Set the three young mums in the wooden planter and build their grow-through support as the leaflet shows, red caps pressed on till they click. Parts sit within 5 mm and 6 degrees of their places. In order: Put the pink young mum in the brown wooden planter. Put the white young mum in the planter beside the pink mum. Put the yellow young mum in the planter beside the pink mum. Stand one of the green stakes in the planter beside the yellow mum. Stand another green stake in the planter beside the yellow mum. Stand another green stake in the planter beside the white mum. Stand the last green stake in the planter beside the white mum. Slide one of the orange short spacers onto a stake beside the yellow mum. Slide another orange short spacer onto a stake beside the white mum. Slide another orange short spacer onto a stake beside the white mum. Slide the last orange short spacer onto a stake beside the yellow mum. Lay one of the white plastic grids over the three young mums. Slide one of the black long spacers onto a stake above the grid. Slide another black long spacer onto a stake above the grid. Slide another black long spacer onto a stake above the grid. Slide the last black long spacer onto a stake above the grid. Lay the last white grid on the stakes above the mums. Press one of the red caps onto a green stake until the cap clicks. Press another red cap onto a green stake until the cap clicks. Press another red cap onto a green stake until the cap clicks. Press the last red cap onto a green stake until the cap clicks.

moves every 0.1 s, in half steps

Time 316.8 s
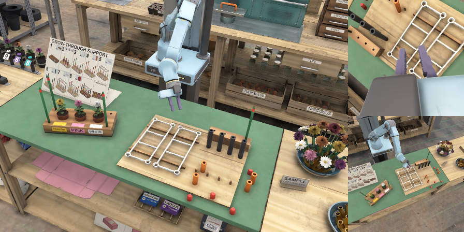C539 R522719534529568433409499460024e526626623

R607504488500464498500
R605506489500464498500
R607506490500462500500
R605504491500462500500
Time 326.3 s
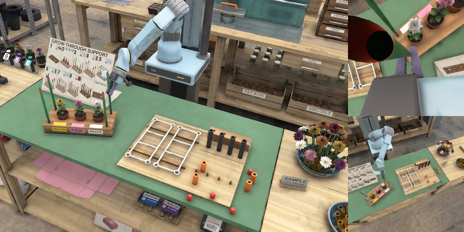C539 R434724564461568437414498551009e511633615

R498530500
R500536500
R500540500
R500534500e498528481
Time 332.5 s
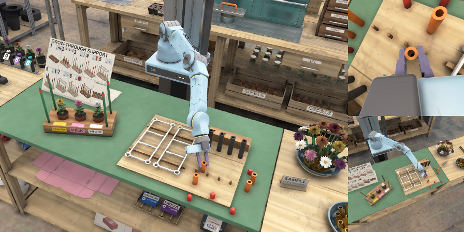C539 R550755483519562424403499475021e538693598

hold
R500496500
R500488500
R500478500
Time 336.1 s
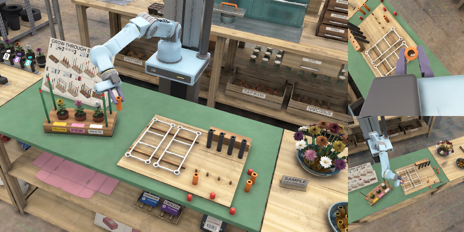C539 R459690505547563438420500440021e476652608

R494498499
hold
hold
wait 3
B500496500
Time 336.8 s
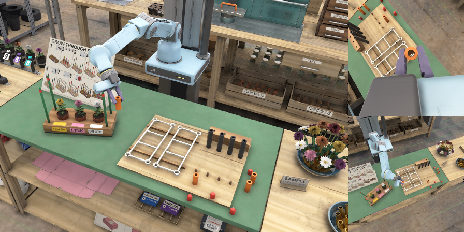C539 R458689505547562438420500440021e476653608

B500487500
B500477500
B500467500
B500458500
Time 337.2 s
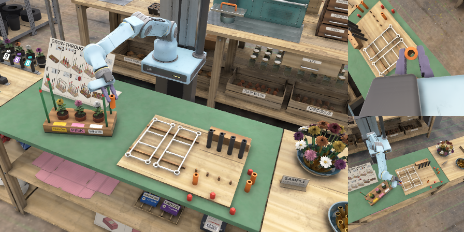C539 R450689509547563438420500440021e467653611

R498500502 B500452500
B500446500
B500440501
B500437501
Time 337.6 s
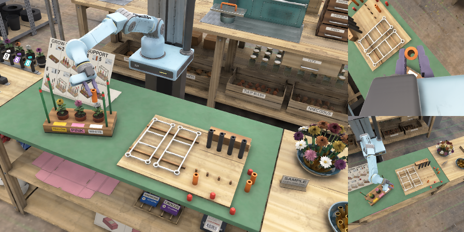C539 R429689518547563438420500440021e446653620

B500435500
B500434500
B500434500
B500436500
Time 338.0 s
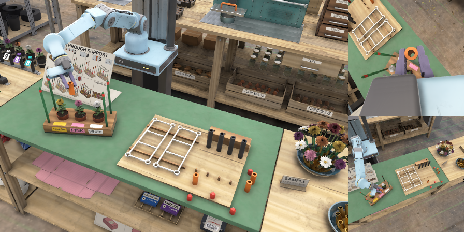C539 R402689529547562438420500440021e420653632

B500440500
B501444501
B501450501
B499458500
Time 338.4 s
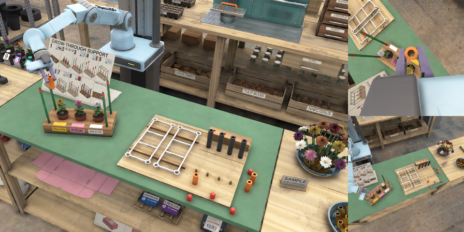C539 R380690539547562438420500440021e397653641

B499467500
B501475500
B501483500
hold
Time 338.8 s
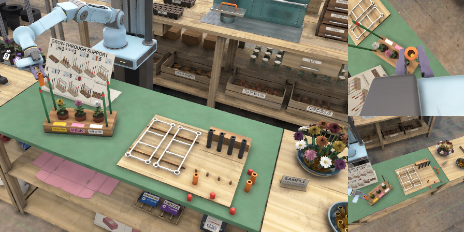C539 R369690543547562438420500440021e386653646

hold
hold
hold
hold
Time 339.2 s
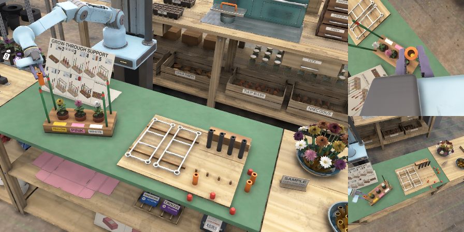C539 R369689544547562438420500440021e386653646

hold
hold
R491506502
R483514502
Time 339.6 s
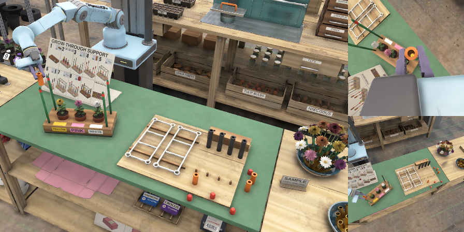C539 R368690544547563438420500440021e386653646

R481522502
R485528503500500502500
R491530502
R496532501
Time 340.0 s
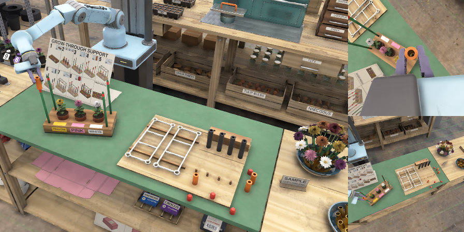C539 R365696544547563438420499440021e384655646

R502540498
R504548499
R505560497
R505570497
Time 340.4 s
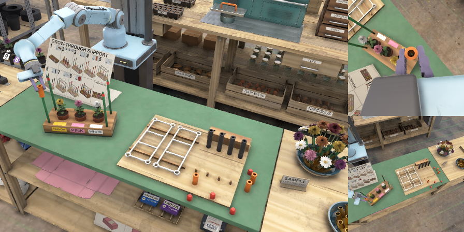C539 R366708544547563438420499440021e384658644

R502576498
R500578500
R500582500e499538487
R500582500
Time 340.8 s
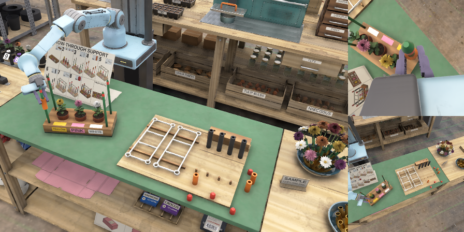C539 R366725544547563438420499440021e383665642

R502582500
R500578500
R500566500
R500552500
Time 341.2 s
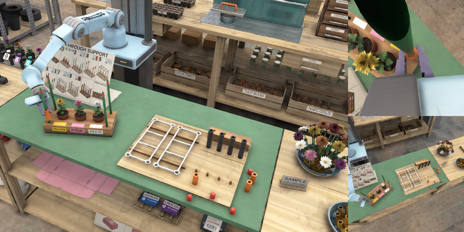C539 R366741544547563438420499440021e381675640

R500536500
R500522500500502500510
R500508500
R500502500500500500500
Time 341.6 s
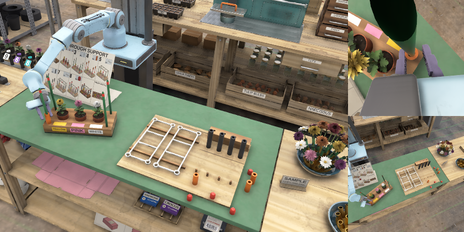C539 R366745544546563437420499440031e380678639

hold
hold
hold
R498492510
R493482521
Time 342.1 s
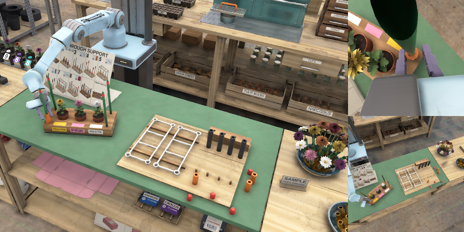C539 R366745544546563438420499440031e380677640

R480464534
R467448544500500500507e493436521
R461428544500498500500
R464414539504496501500
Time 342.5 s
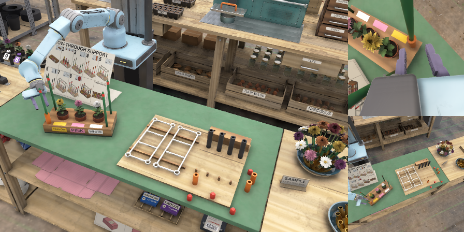C539 R360734553546563437420499440038e378664644

R470406534509490506500
R476402533514484511500
R487402532515480514500
R494402534517478516500
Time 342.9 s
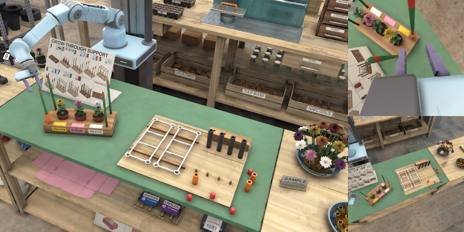C539 R355713560547571448427499432038e378653649

R510404535517478516500e524460512
R528412537517480516500
R555434539514478518500
R575452542514478520500
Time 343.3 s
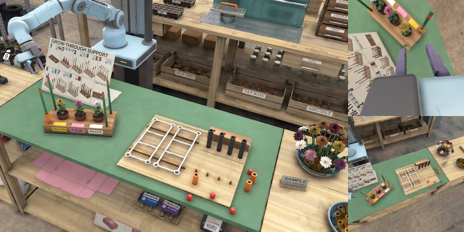C539 R360694569544582464438499421038e385642652

R593474542514476520500
R600490539514474520500
R600500537514472522500
R601502535513472524500
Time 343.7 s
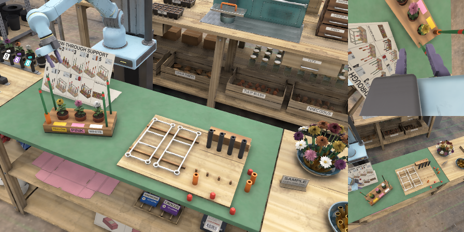C539 R381691577536591481454499411038e402629657

R599502535511472523500e581468521
R597496532509472523500e579472522
R594482530507472522500e572472527
R584464527507474522500
